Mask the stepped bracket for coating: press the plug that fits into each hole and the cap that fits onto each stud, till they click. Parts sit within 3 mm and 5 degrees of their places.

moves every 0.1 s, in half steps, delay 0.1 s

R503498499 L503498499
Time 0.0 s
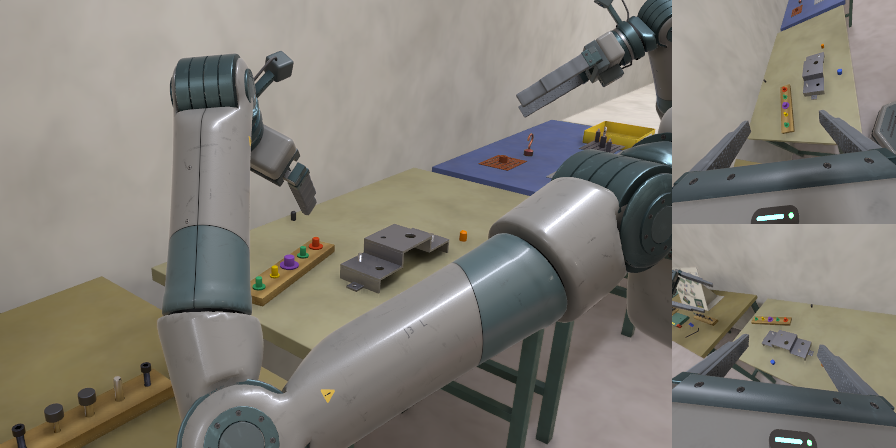C522 R586557530419558508532532589128e688579559 L479572461512562577586533460128e483593354

B497502505
B488509518
B476517534
B465524549
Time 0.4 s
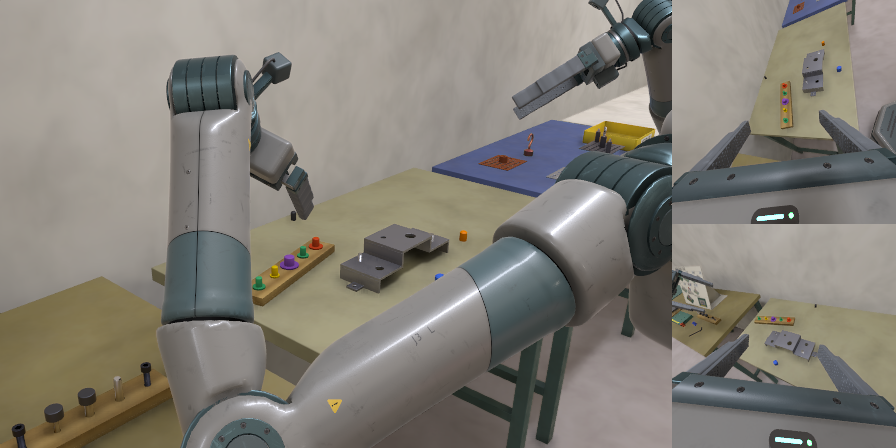C522 R580557523419558503527533590128e679578555 L476572449508563577587533464128e485593341

B456528560
B452531566
B452531567
B456529563
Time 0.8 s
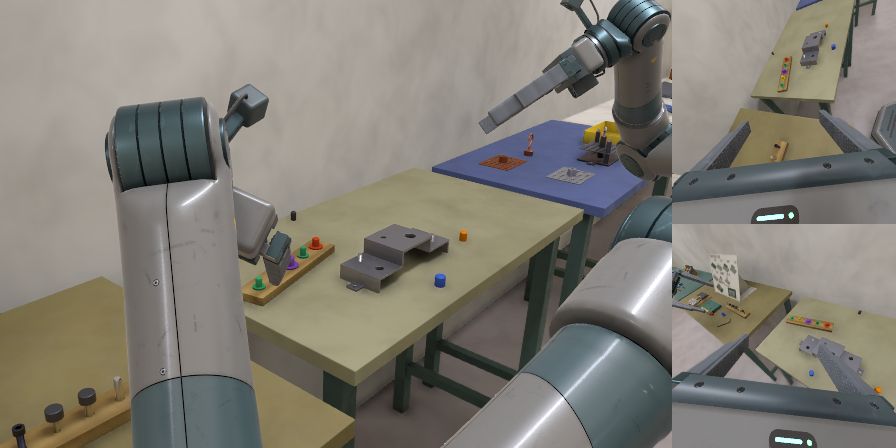C522 R558556484420558488509532594128e650578538 L470572392493562578593533482128e500593290

B463524554
B472518540
B483511524
hold
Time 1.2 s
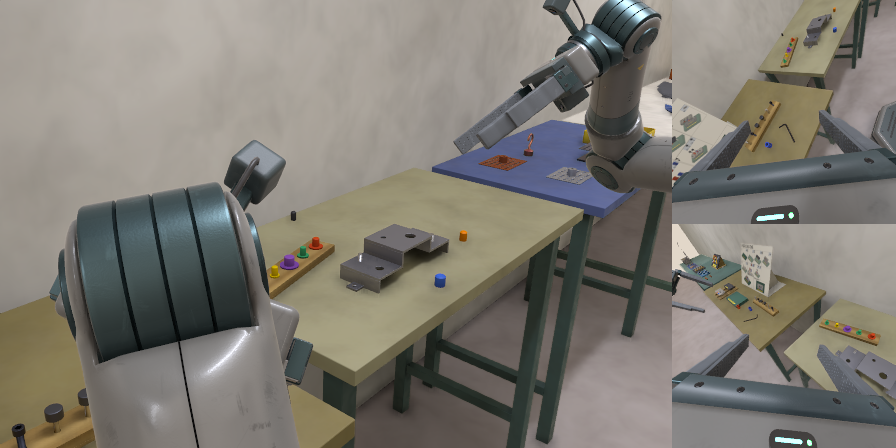C522 R548556459422558478498532595128e633579523 L473572356484562577594533494128e515593259

hold
hold
hold
hold
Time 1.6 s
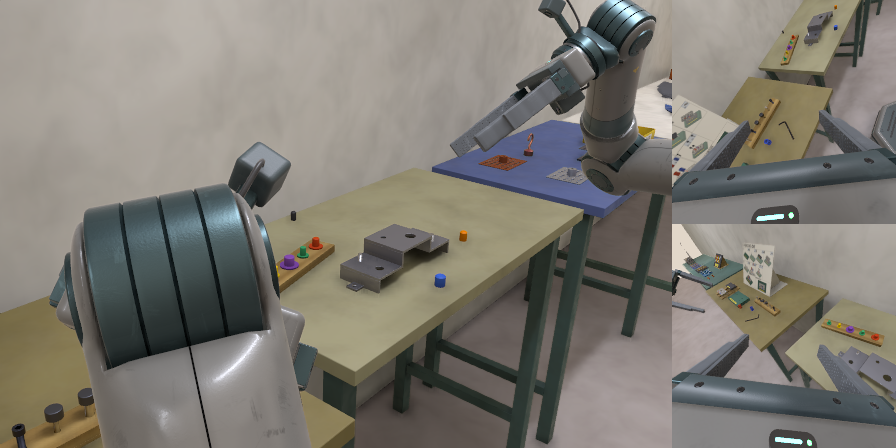C522 R548557461422558478498533594128e632579523 L473572358483562576594533494128e515593259

hold
hold
hold
hold
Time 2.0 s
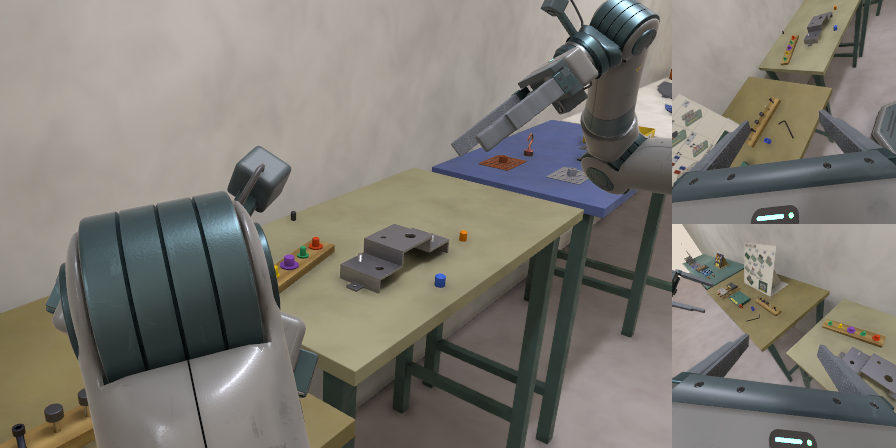C522 R548557459422558478498532595128e632578523 L473572357483562577594533494128e515593259

hold
hold
R491508504502500501460
R475520514503502499460
R448540527505502498460
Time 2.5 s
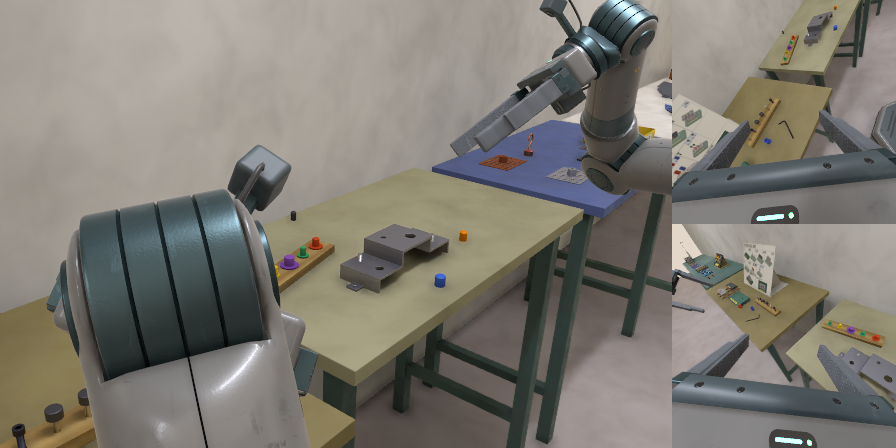C522 R546558460422558479498532595098e632579523 L473572357483562577594533494128e515593259

R426556538507504499460
R409570545510504498460
R401576548512506499474
R397578550513506500500
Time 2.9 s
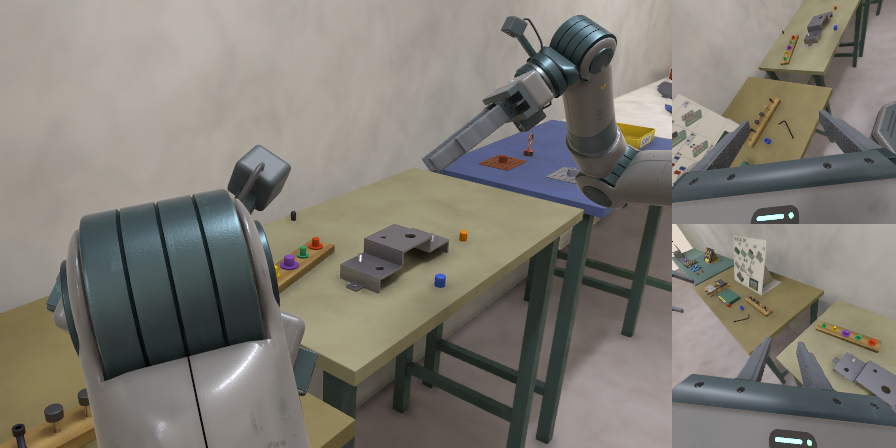C522 R532568467422561483500527596033e629587520 L473572357483562576594533494128e515593259

R396580552513508500500
R396580552516508499500
R398580553516508499500
R396578552516506499500
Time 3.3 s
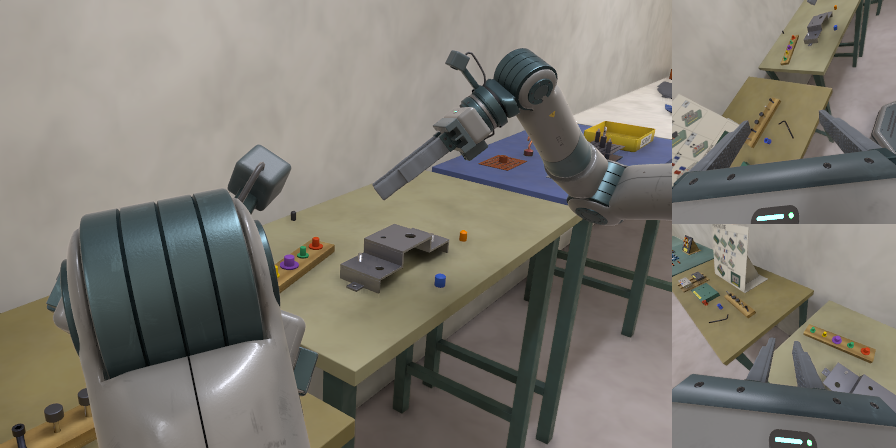C522 R517580475422562489503521598033e625592517 L473572357483562576594533494128e515593259

R396578552516508499500
R396578552514508498500
R396580552514508498500
R396580552513506500500
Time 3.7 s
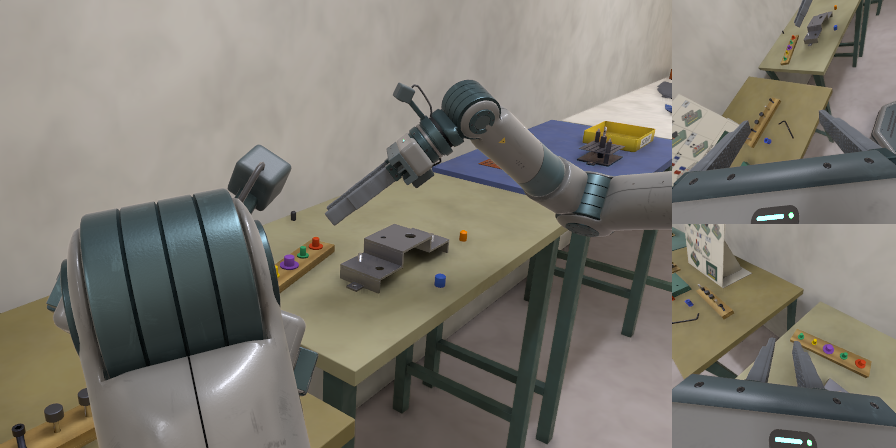C522 R497595484423564498508512599033e616596511 L473572357483562576594533494128e515593259

R397580550515506501500
R401582548513506500500
R407582544513506500500
R421578536511506501500
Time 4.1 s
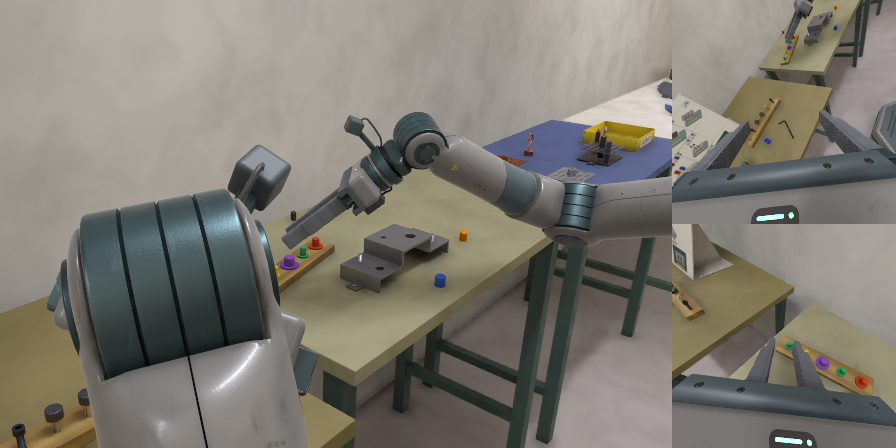C522 R482607491424565504510505599033e610598506 L473572357483562576594533494128e515593259

R439570527509506500500
R460554517506504501500
R477536510
R491520504
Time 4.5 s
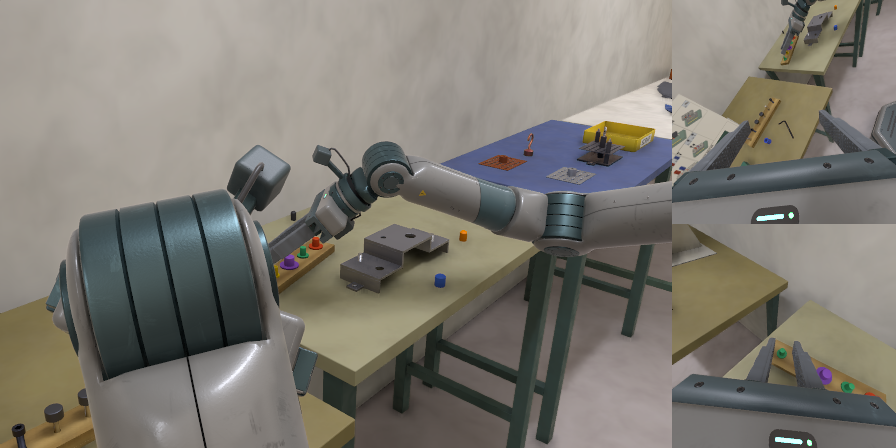C522 R471619496424565510513500599033e603601500 L473572357483562576594533494128e515593259

hold
hold
hold
hold
hold
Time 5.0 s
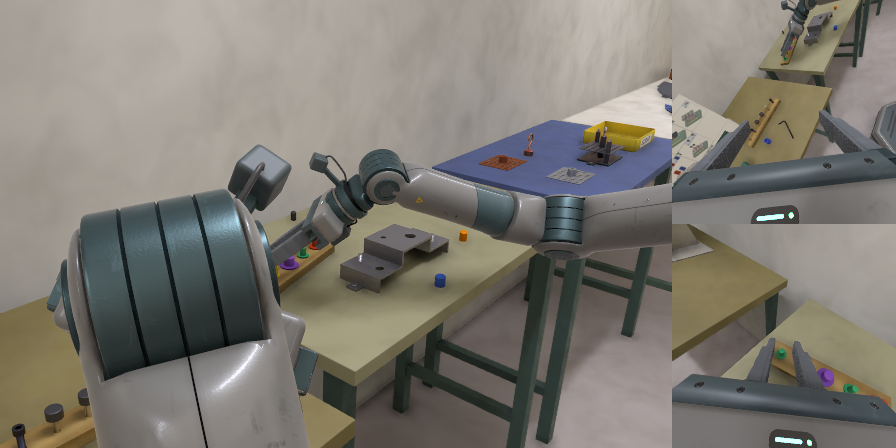C522 R471621496424564510513500599033e603602500 L473572357483562577594533494128e515593259

hold
R504494500
hold
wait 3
R497510501
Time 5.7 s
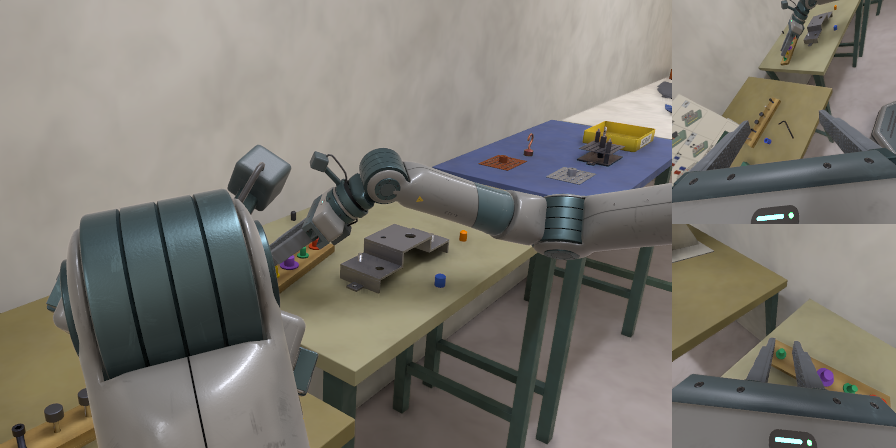C522 R471620496424564510513500599033e603602500 L473572357483562577594533494128e515593259

R493522501
R491534500
R492532498
R496522500
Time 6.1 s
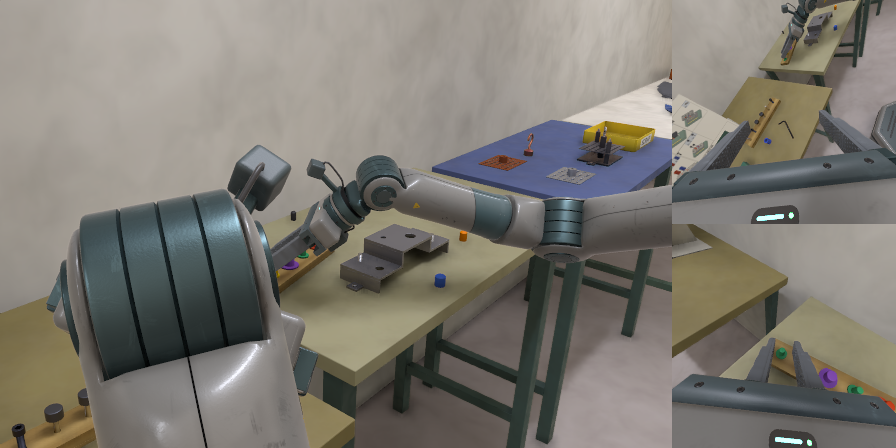C522 R470625496424564510513500599033e603603498 L473572357483562577594533494128e515593259

R500512500
hold
hold
hold
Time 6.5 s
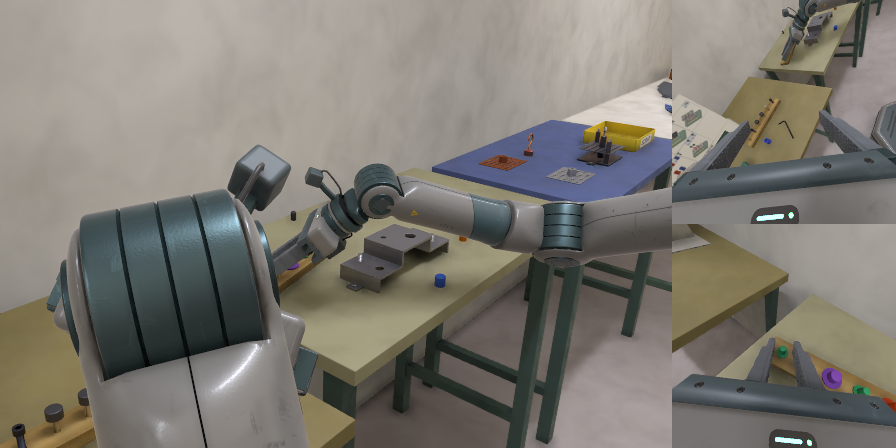C522 R469627496424564510513500599033e603604498 L473572357483562577594533494128e515593259

R503498499500500500467
hold
hold
hold
hold
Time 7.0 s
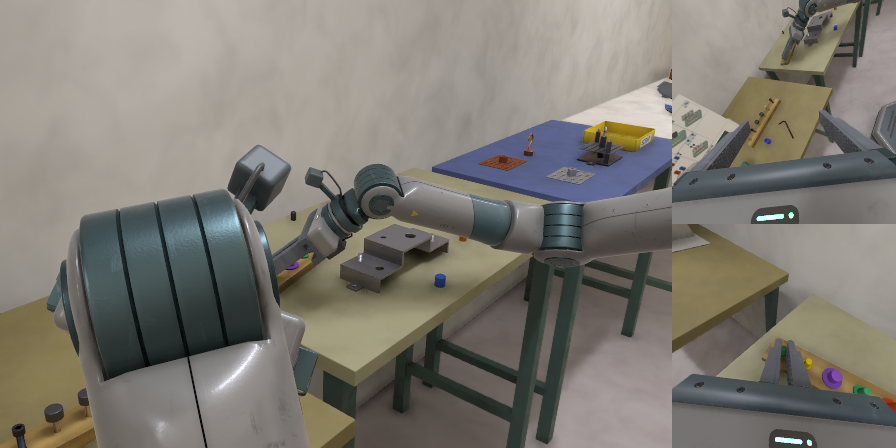C522 R469627496424564510513500599010e603604498 L473572357483562577594533494128e515593259

hold
R502484501
R504470500
R521452507500502500500
R545442512500506500500
R578444523500510500500
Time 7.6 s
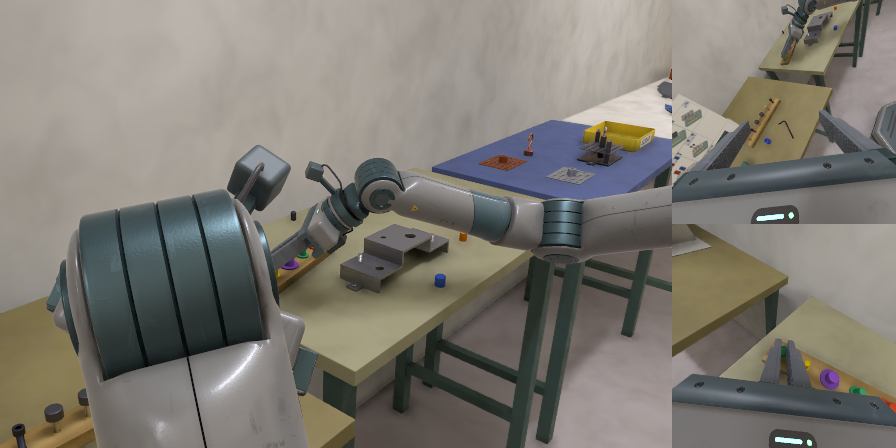C522 R471622496424564510513500599010e604602500 L473572357484562577594533494128e515593259

R607454528500514500500
R625468533500516500500
R633476535500518500500
R635484536500520500500
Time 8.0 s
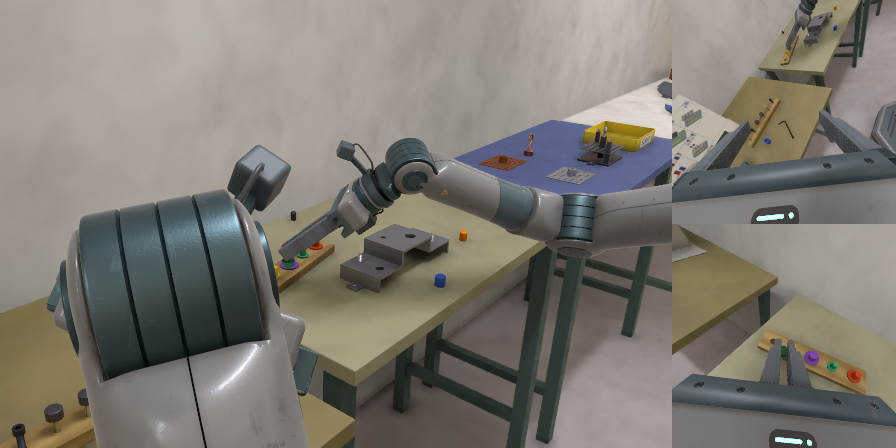C522 R487615501425564517521500598010e617604507 L473572357484562577594533494128e515593259

R637490535498520499500
R635496534498520499500
R629504533498518499500
R610516530501514498500
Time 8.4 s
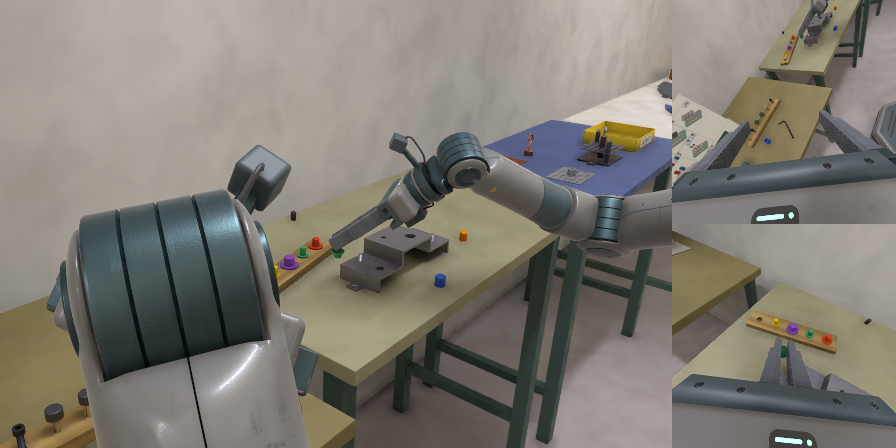C522 R509613506427564524532500595010e634607513 L473572357484562577594533494128e515593259

R586528524501512498500
R555532515
R529530508
R512518502
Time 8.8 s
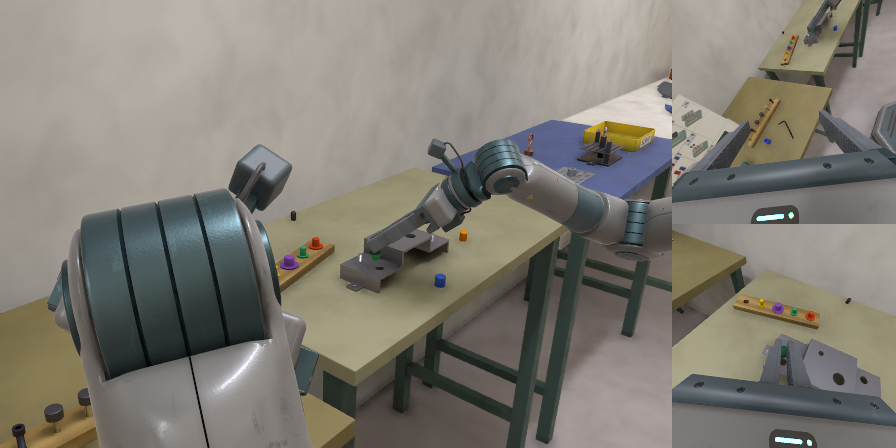C522 R522618510429564529538500593010e644610514 L473572357483562577594533494128e515593259

hold
hold
hold
R503502499
R503506499
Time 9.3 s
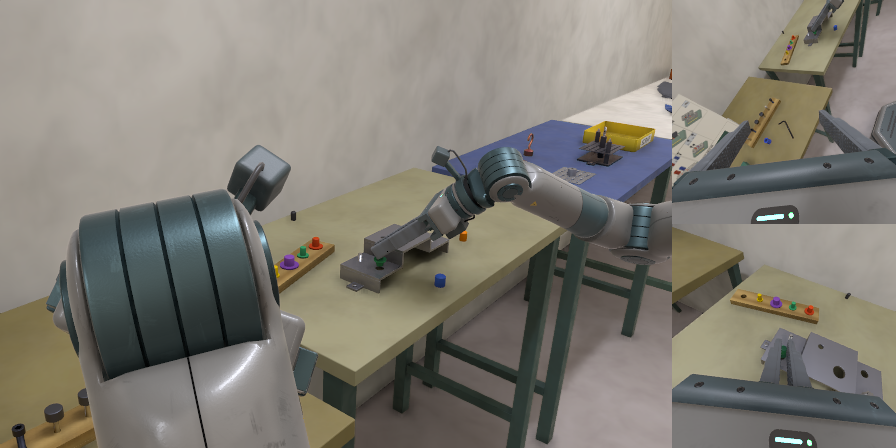C522 R523619510429564529538499593010e645610513 L473572357483562577594533494128e515593259

R503514499
R504518500
R504522500498500499500
R504524500
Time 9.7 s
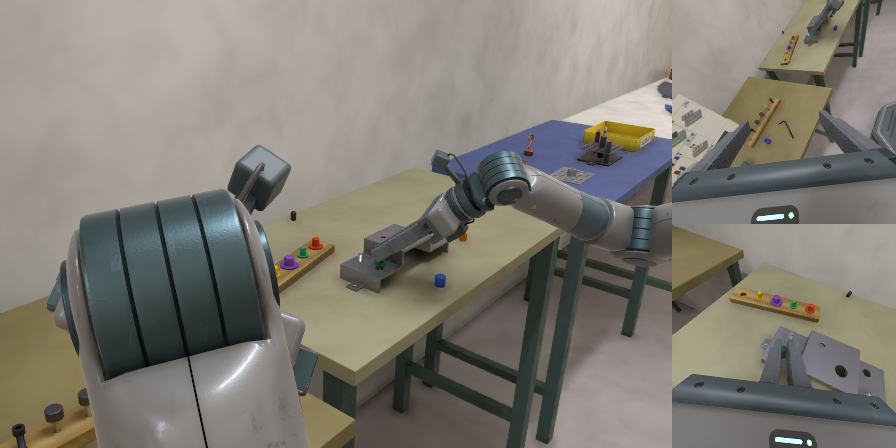C522 R523621510429564529538499593010e646611513 L473572357483562577594533494128e515593259

R502530501497500496500
R503534499497500494500
hold
hold
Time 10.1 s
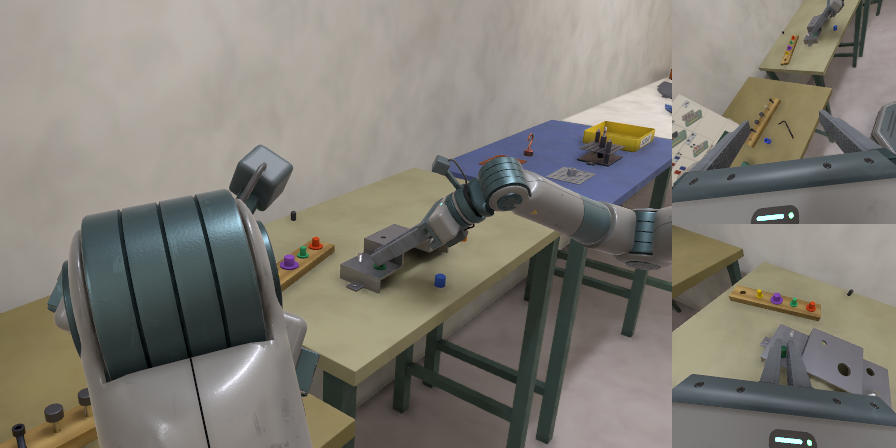C522 R523623510429564529538500593010e646613512 L473572357483562577594533494128e515593259

hold
R504514500498500495500
R504504500499500497500
R503498499
R503494499500500500500
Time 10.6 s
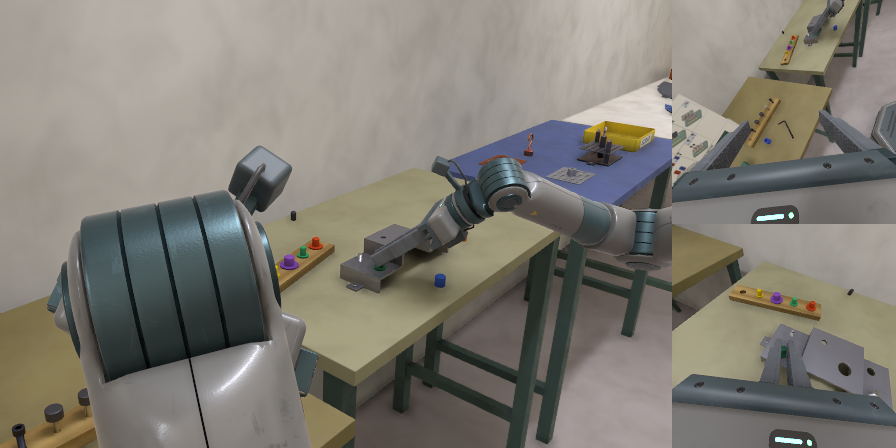C522 R523623510429564529538500593010e646613512 L473572357484562577594533494128e515593259

hold
R503494499500500500500
hold
hold
R503492499500500500510
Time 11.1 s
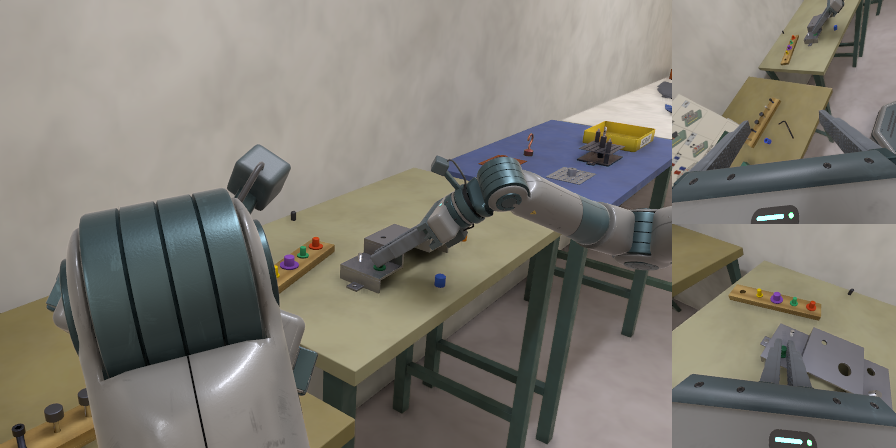C522 R523623510429565529538500592010e646612512 L473572357483562577594533494128e515593259

hold
hold
hold
hold
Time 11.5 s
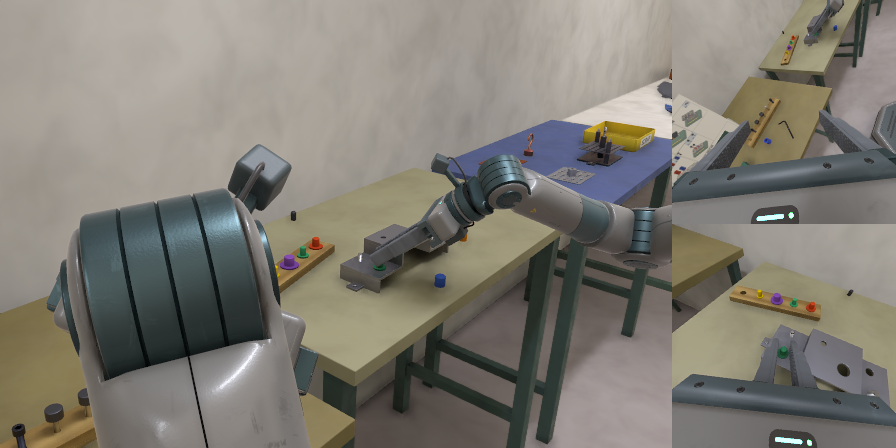C522 R523623510429565529538500593020e646612513 L473572357483562577594533494128e515593259

hold
R504498502
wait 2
R502484501
R496468498e486482509
R471454496500496500500e461470509
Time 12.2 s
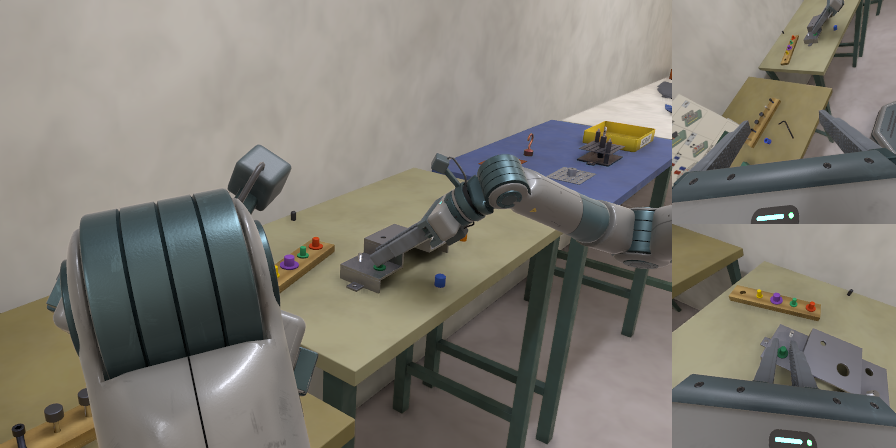C522 R523622510429565529538500592020e645611513 L473572357483562577594533494128e515593259

R438450493500490500513
R405458492500484500500
R384472489500480500500
R373486488499478502500
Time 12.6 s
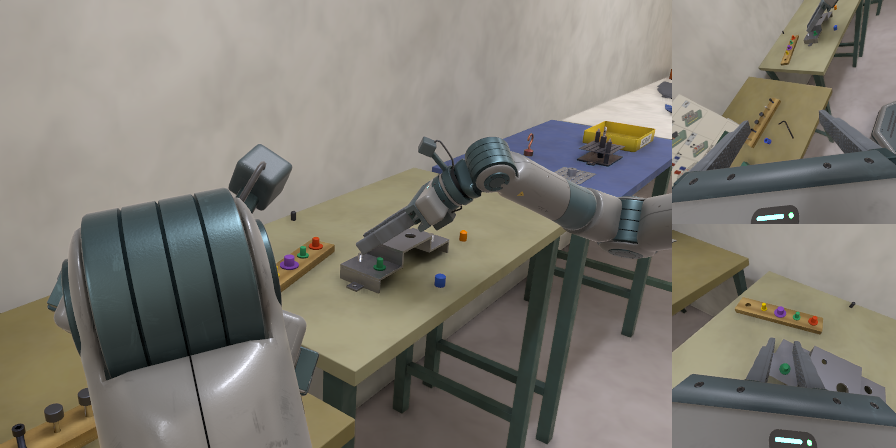C522 R515615509428565526534500594033e637607514 L473572357483562577594533494128e515593259

R370496489499478502500
R375504489501478503500
R381512490501480503500
R400522493501482503500
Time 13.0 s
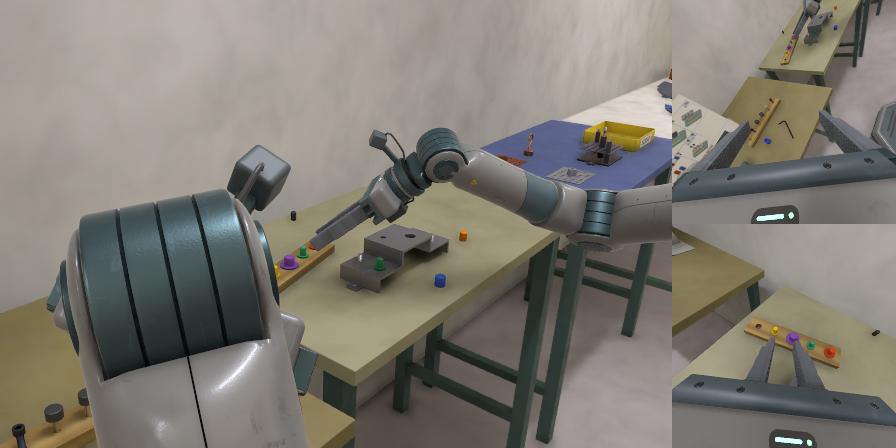C522 R491614508425565515520500598033e618601509 L473572357483562576594533494128e515593259

R421528495501488503500
R451528499502492501500
R474526498
R491516500
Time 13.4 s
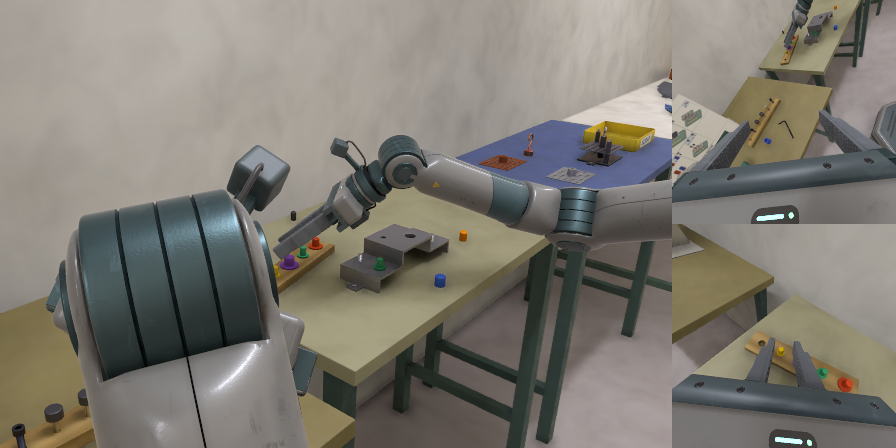C522 R478619507424564510513500599033e610601505 L473572357483562576594533494128e515593259

hold
R502502501499500502500
hold
hold
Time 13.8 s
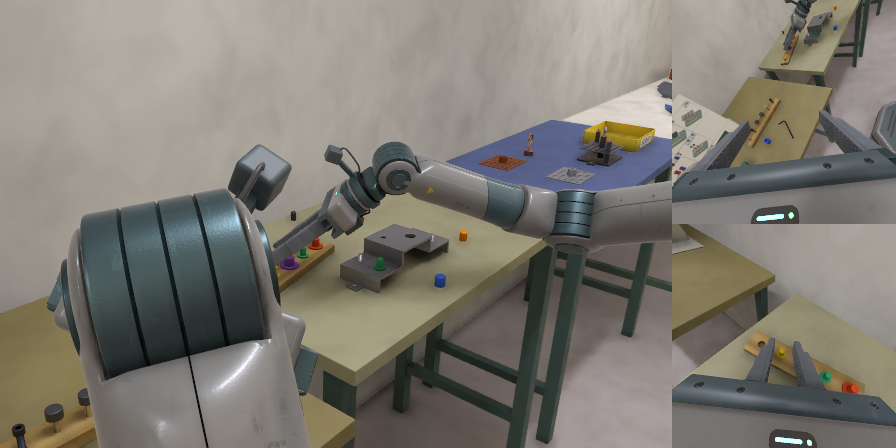C522 R477621507424564510513500599033e610601504 L473572357483562577594533494128e515593259

hold
R497510501
R491522500
R489532499
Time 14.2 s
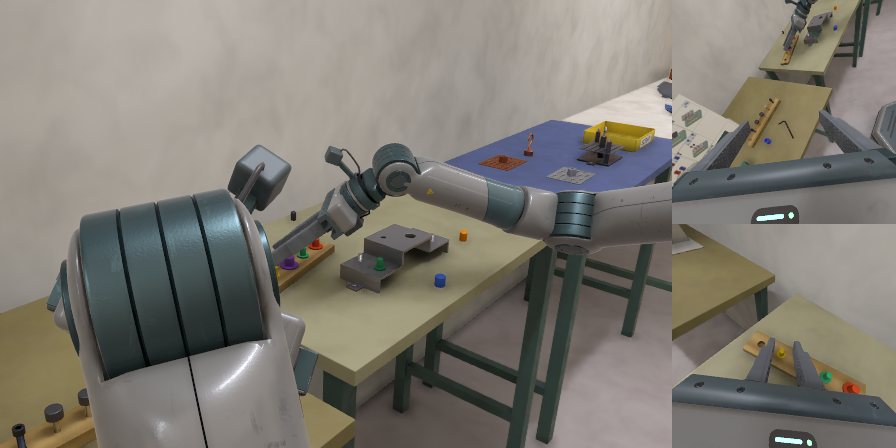C522 R477622507424564510513500599033e610601504 L473572357483562577594533494128e515593259

R491532500
R497522501
R502514501
hold
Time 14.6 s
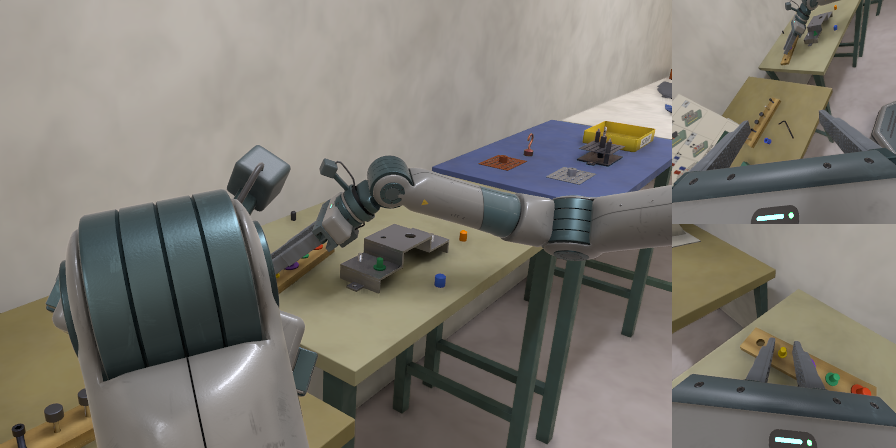C522 R475627507424564510513500599033e609604503 L473572357483562577594533494128e515593259

hold
hold
R502498501500500500467
hold
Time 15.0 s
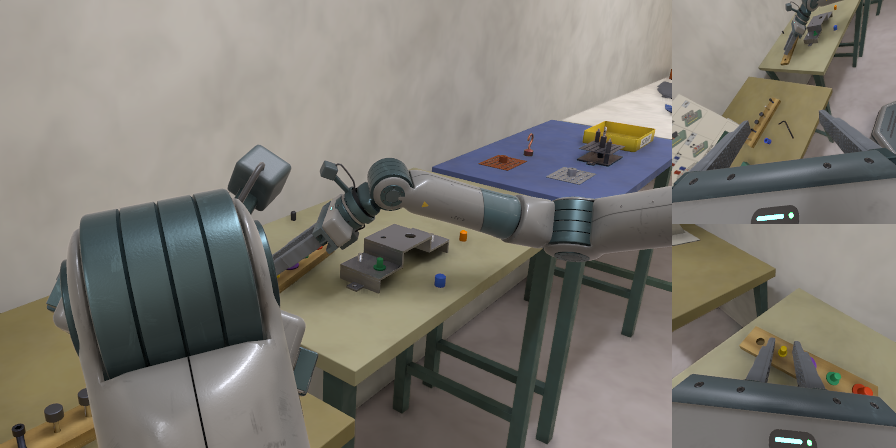C522 R475627507424564510513500599022e609604502 L473572357483562577594533494128e515593259

hold
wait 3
R503484499
R506470501
R521450507
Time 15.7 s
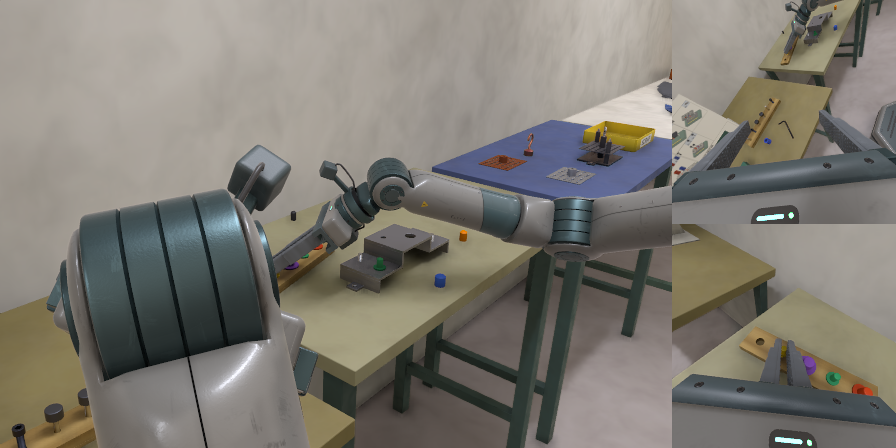C522 R475627507424564510513500599010e609604502 L473572357483562577594533494128e515593259

R541436517500502500500
R570434530
R596440541500504500500
R615452548500506500500
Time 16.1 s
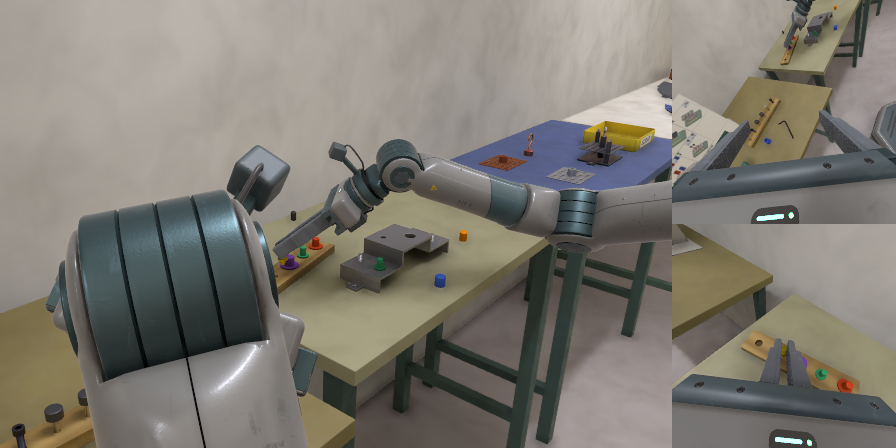C522 R482617510424564511514500599010e616600509 L473572357484562577594533494128e515593259

R623458550498506499500
R626464552498506499500
R628470553498506499500
R626478552500506500500
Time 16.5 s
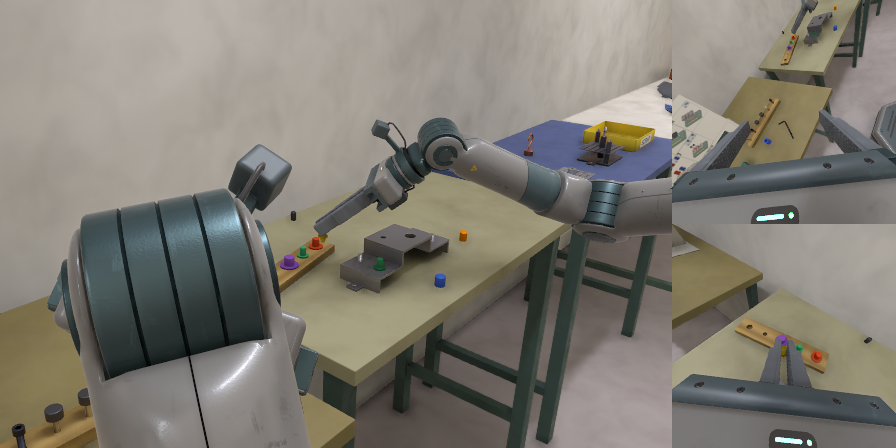C522 R502610518424564513518500598010e633599516 L473572357484562577594533494128e515593259

R622486552
R606500544500504500500
R585514535
R554524521
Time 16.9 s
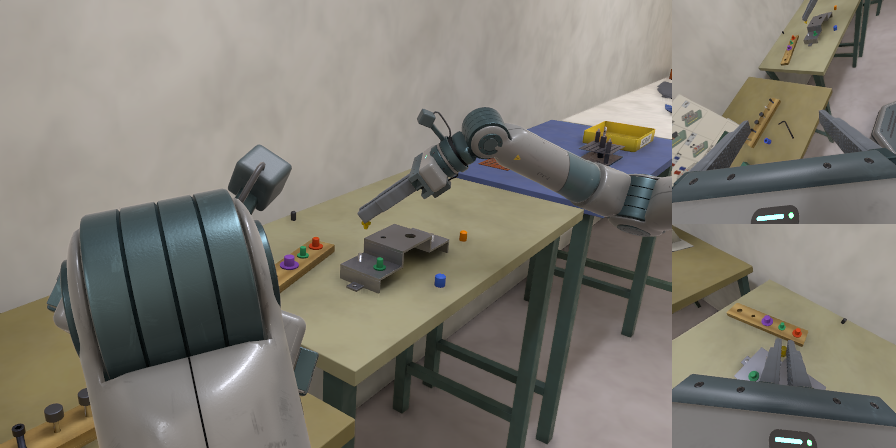C522 R521608526425564516520500598010e651599520 L473572357484562577594533494128e515593259

R529524513500502500500
R512516504
hold
hold
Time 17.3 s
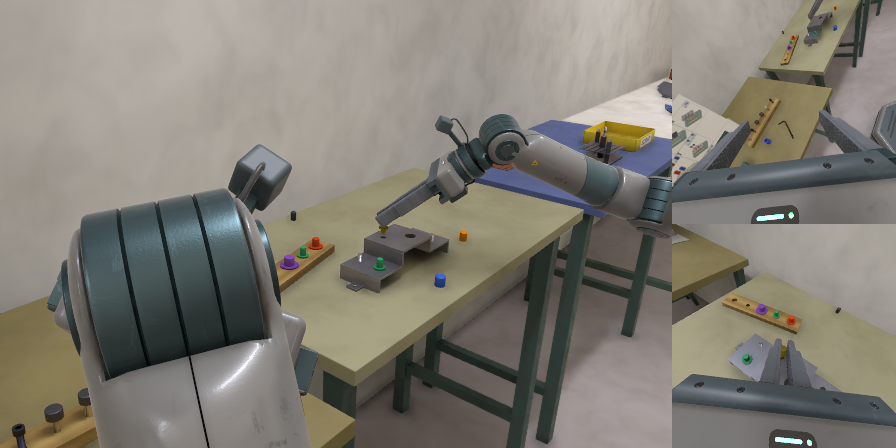C522 R526612528425564516521500598010e655600520 L473572357483562577594533494128e515593259

hold
R502504501
R502508501
R502516501
R503520499
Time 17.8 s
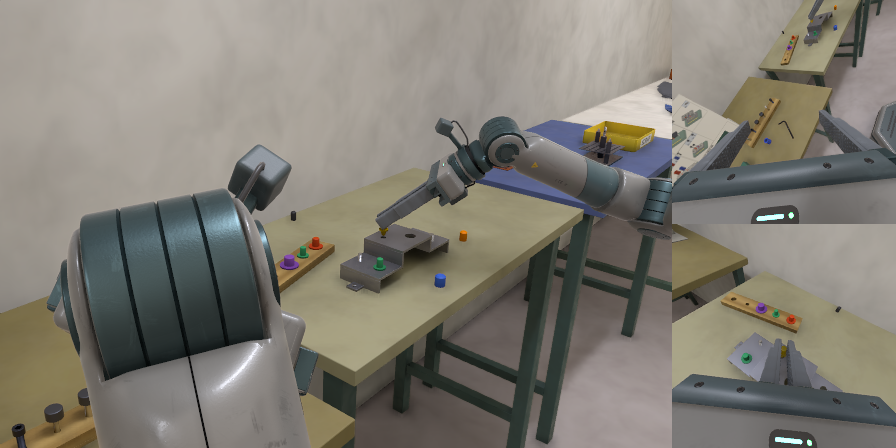C522 R526613528425564516521500598010e656601520 L473572357483562577594533494128e515593259

R503526499499500497500
R503528499
R502534501499500493500
R502540501497500492500
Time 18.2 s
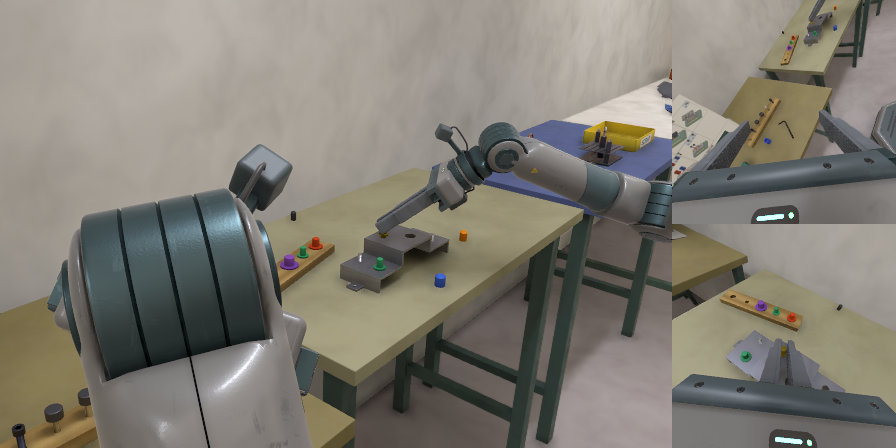C522 R526616528425564517521500598010e656602519 L473572357483562577594533494128e515593259

hold
R502534501
hold
hold
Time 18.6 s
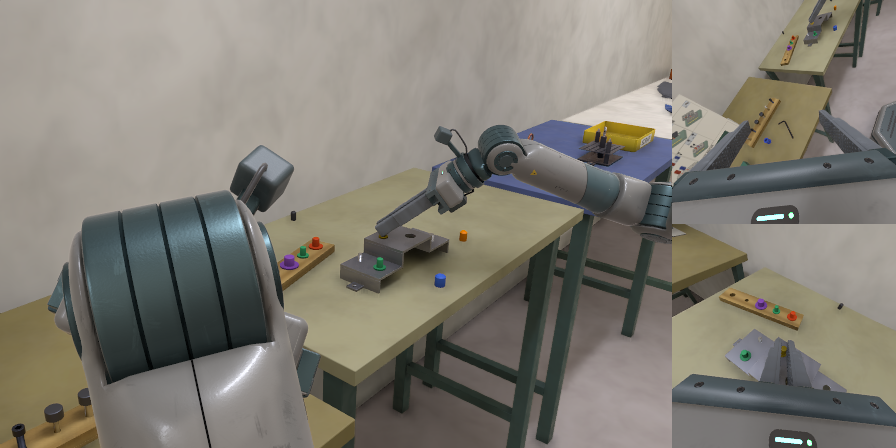C522 R526616528425564517521500598010e656602519 L473572356483562577594533494128e515593259

R504520502498500495500
R502508501499500497500
R502500501498500499500
R502496501
R502494501
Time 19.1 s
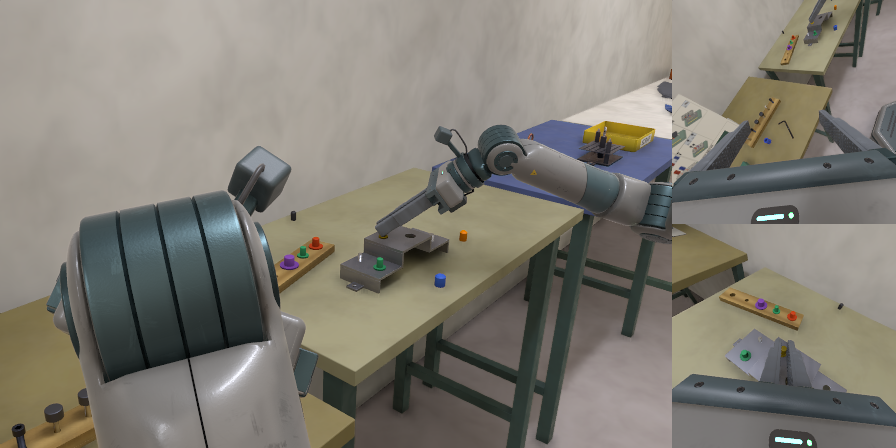C522 R525616528425564516521500598010e656602519 L473572357483562577594533494128e515593259

hold
hold
R503494499501500503510
R503492499
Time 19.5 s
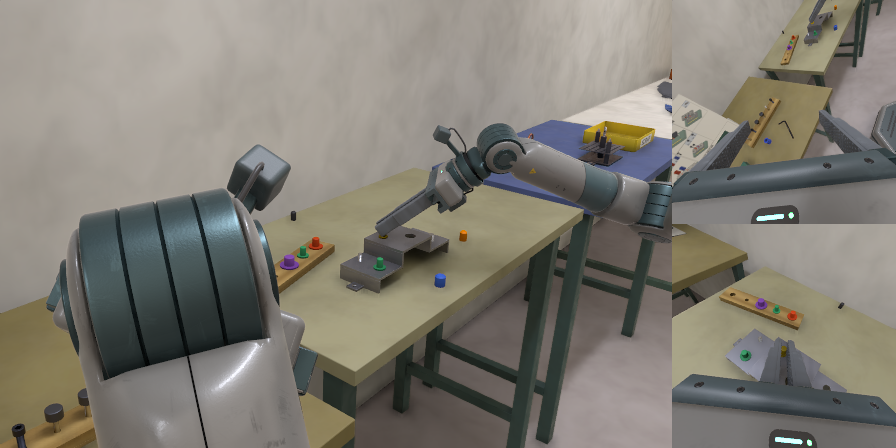C522 R525616528426565516521500598011e656602519 L473572357483562577594533494128e515593259

hold
hold
hold
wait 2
R502486501
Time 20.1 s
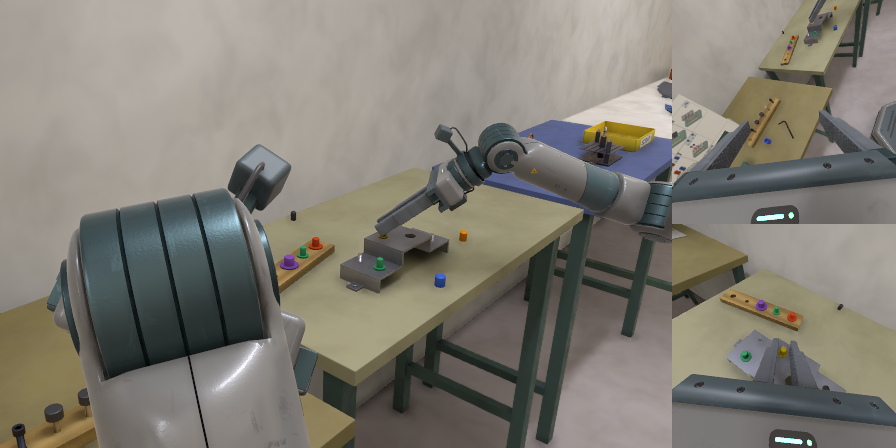C522 R525616528425564516521500598020e656602519 L473572357483562577594533494128e515593259

R498474504
R474466511500502500500
R443472522500504500515
R412488531500508500500
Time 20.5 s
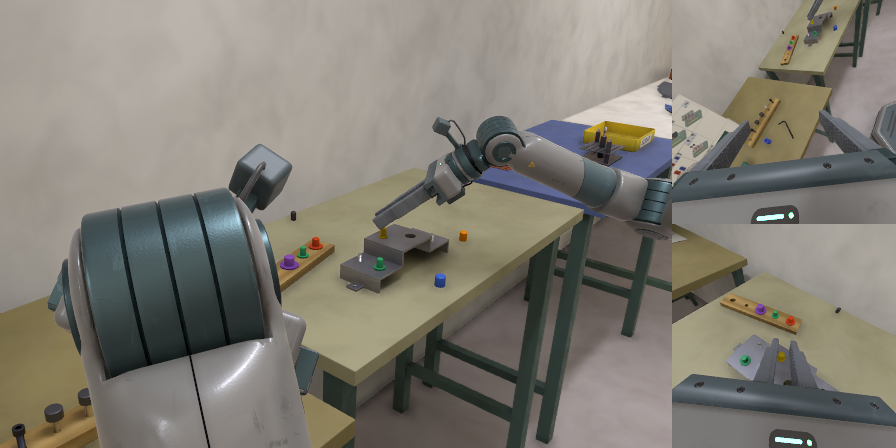C522 R522611530425564517522500598032e651600520 L473572357483562577594533494128e515593259

R396506536500510500500
R393520537500510500500
R400530536500510500500
R418536532502508501500
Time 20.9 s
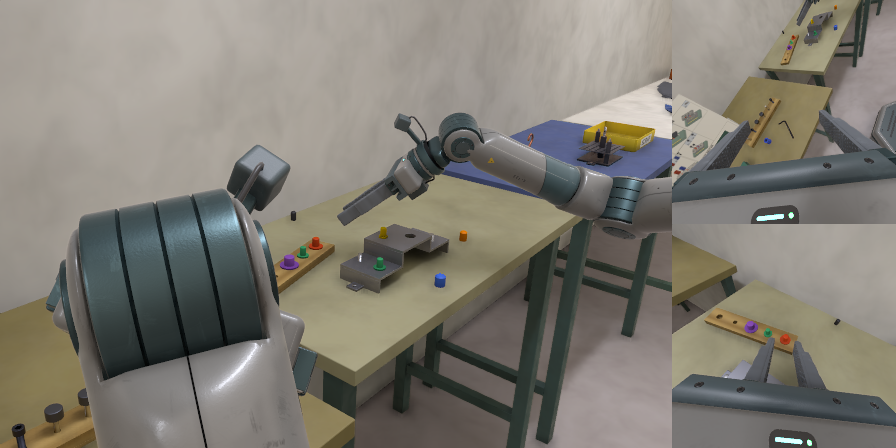C522 R504614536426565520527501596035e634599517 L473572357483562576594533494128e515593259

R435536525502506501500
R460534516
R479526510
R493516505502502501500
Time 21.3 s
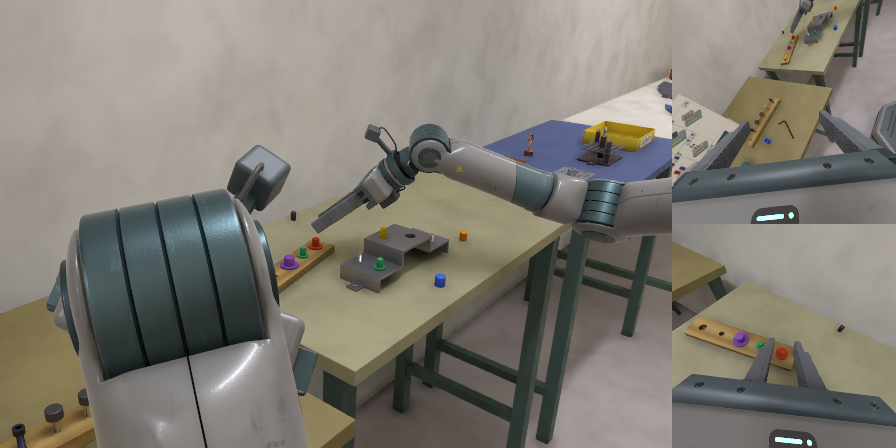C522 R495620539427564522529500596035e626600513 L473572357483562577594533494128e515593259

hold
hold
hold
hold
R497510501
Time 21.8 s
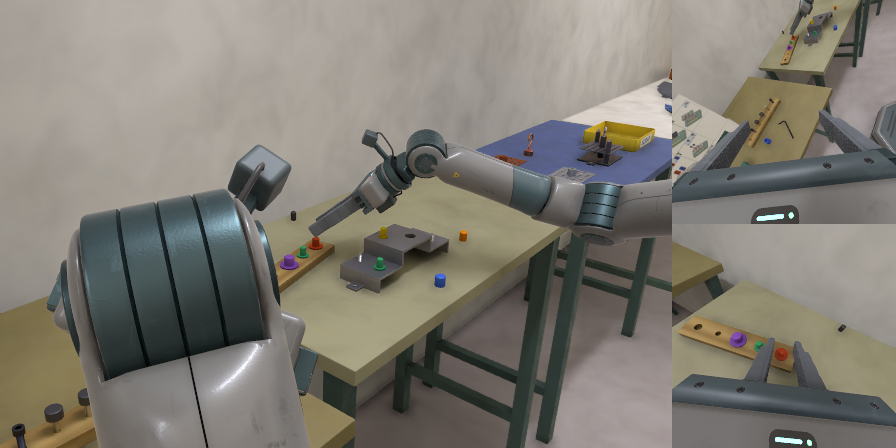C522 R495621540427564523530500595035e626601513 L473572357483562577594533494128e515593259

R493522501
R490532502
R492532503
R496524503
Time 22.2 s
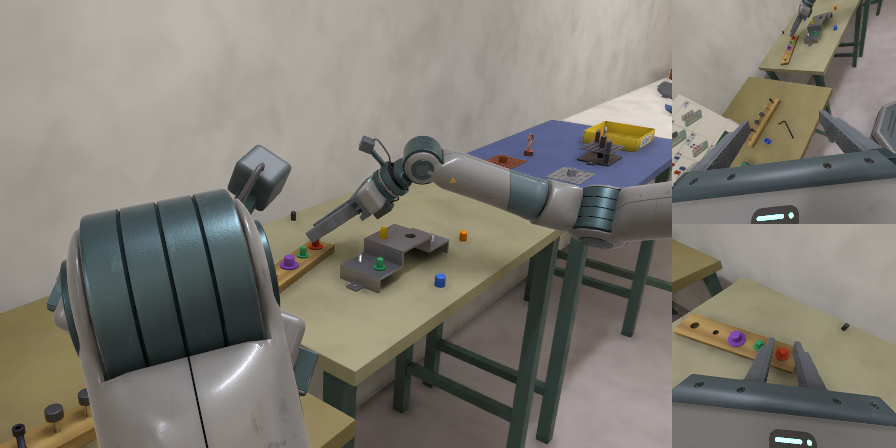C522 R493625540427564523530500595035e624602512 L473572357483562577594533494128e515593259

hold
R502504501
hold
R504500500500500500465
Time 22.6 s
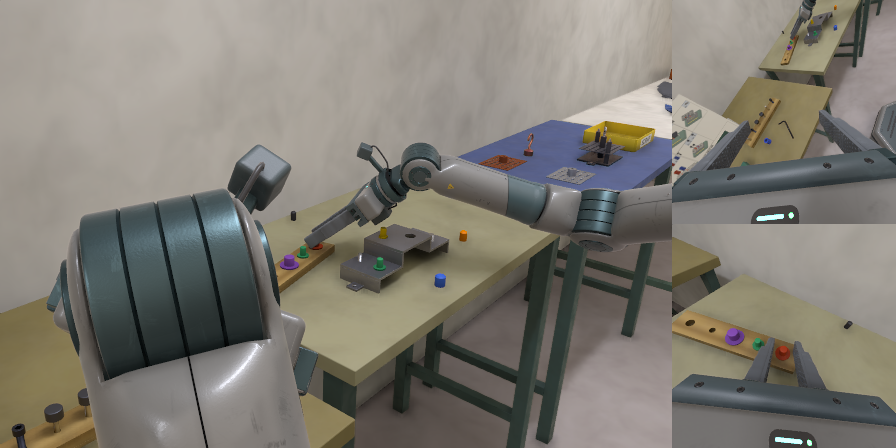C522 R493627540427564523530500595035e624603511 L473572357483562577594533494128e515593259

hold
hold
hold
hold
hold
